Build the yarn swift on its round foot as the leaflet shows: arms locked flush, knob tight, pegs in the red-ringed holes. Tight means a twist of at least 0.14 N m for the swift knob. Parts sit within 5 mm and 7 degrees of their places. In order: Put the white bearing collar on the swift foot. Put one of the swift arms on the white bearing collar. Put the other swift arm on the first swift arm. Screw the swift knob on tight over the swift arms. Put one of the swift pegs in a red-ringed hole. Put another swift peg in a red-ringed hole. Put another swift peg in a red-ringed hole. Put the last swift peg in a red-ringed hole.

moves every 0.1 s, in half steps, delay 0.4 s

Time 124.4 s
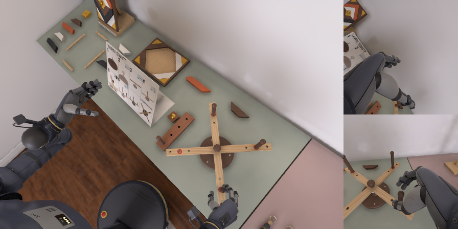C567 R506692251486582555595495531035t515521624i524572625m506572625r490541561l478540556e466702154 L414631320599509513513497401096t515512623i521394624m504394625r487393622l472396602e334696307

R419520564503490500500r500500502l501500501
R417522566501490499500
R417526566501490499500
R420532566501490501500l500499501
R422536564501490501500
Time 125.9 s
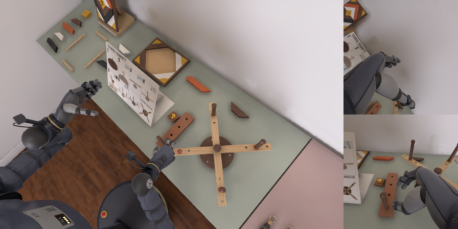C567 R453708295476582552586493551036t515521624i524572625m506572625r490540566l478539560e461715190 L414631320599509513513496401096t515512623i521394624m504394625r487393622l472396602e334696306

R478538537t501505500i500498500m500497500l500500499
R477540535t501509499i500496500m500495499r500500497l500500498
R479532530t500499500i500501500m501500500r500500501l500501500
R486524522i500501500r500500501l500500501
R492514512m500503501
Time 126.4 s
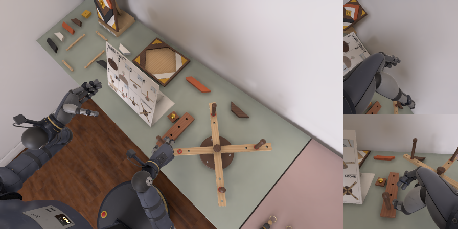C567 R451713300475581553586493551032t515524624i524571625m506571625r490540566l479539560e457718193 L414631320599509513513496401096t515512623i521394624m504394625r487393622l472396602e334696306

hold
Rl501500500
hold
Rt500504500i500497500m500496500
Ri500496500m500495500
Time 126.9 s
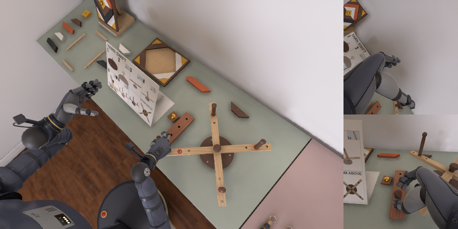C567 R447719307476581553586493551032t515523624i524571625m506570625r490540566l478539560e454719197 L413631320599509513513496401096t515512623i521394624m504394625r487393622l472396602e334696306

Ri500496500m500495500
Rt500503500i500496500m500495500
Rt500503500i500496500m500495500
Rt500503500i500496500m500495500
Rt500503500i500496500m500495500
Rt500504500i500496500m500494499
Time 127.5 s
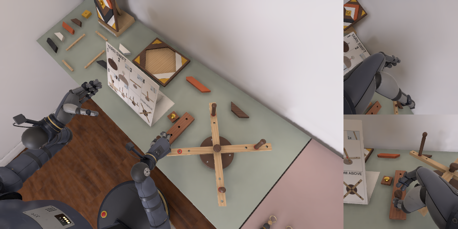C567 R447719307476581553586493551024t515527624i524567625m506565625r490540566l479539560e454719197 L414631320599509513513496401096t515512623i521394624m504394625r487393622l472396602e334696306

Rt500499500i500495500m500500499
Rt500504499i500499500m500498499
Rt500510497i499497499m500496498r500500498l500500498
Rt501515496i499496498m500493498r500500497
Rt501511497i499496498m500494498l501500497
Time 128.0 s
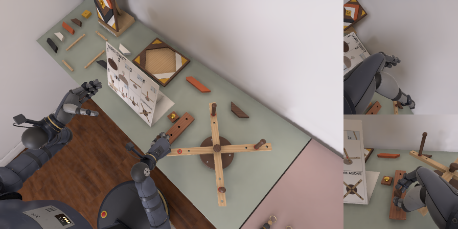C567 R447719307476581553586493551016t515529625i524561625m506559626r490540566l479539560e454719197 L414631320599509513513496401096t515512623i521394624m504394625r487393622l472396602e334696306

Rt501511497i499495498r500500497
Rm500494497r500500497l501501497
hold
Rt501512497r500500497l500500498
R500496497m499494498l500500498
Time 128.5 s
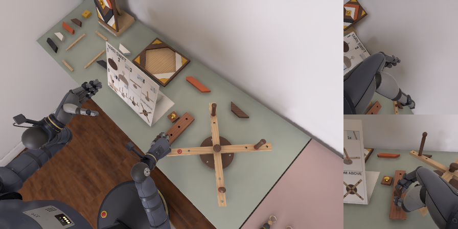C567 R447719307476581553586493551015t515530624i524561625m506559625r490540563l479539557e454719197 L414631320599509513513496401096t515512623i521394624m504394625r487393622l472396602e334696306

R500480497t500513497r500501497l500500498
R501462496i499494498m499493497l500501498
R505446491m500493497r500501498
R515434486t500513496r500501498l500501499e527478530
R528428477l500501499e538470523
